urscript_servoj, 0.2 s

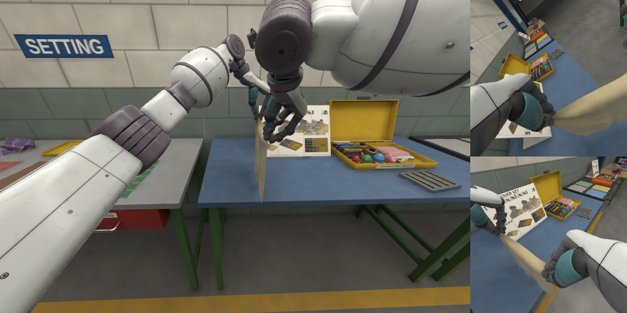R joints 151 41 -93 118 82 -103 150, 697 -99 1136, 32 33 -89, 39 -90 -20, 0, tips 15 54 152, 29 55 152, 5 67 156. L joints 126 4 -52 44 88 -89 -44, 921 -97 1131, 4 0 -100, -12 99 -1, 0, tips 20 -51 154, 31 -63 155, 6 -63 155. Torso joints 323. Base. Camera 258 0 1300, 88 0 -48, 0 -100 0
servoj([2.6398, 0.7110, -1.6160, 2.0567, 1.4297, -1.7899, 2.6211]) # right
rq_move(255) # right
set_thumb([0.015, 0.054, 0.152]) # right
set_index([0.029, 0.055, 0.152]) # right
set_middle([0.005, 0.067, 0.156]) # right
servoj([2.1983, 0.0708, -0.9007, 0.7746, 1.5284, -1.5617, -0.7604]) # left
rq_move(255) # left
set_thumb([0.020, -0.051, 0.154]) # left
set_index([0.031, -0.063, 0.155]) # left
set_middle([0.006, -0.063, 0.155]) # left
set_torso([0.323])
set_base([0.000, 0.000, 0.0000])

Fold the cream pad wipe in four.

servoj([2.6370, 0.7123, -1.6138, 2.0586, 1.4313, -1.7880, 2.6279]) # right
set_thumb([0.023, 0.065, 0.148]) # right
set_index([0.029, 0.052, 0.151]) # right
set_middle([0.006, 0.060, 0.152]) # right
servoj([2.2020, 0.0627, -0.9003, 0.7613, 1.5288, -1.5640, -0.7760]) # left
set_thumb([0.023, -0.065, 0.149]) # left
set_index([0.030, -0.052, 0.151]) # left
set_middle([0.006, -0.059, 0.152]) # left
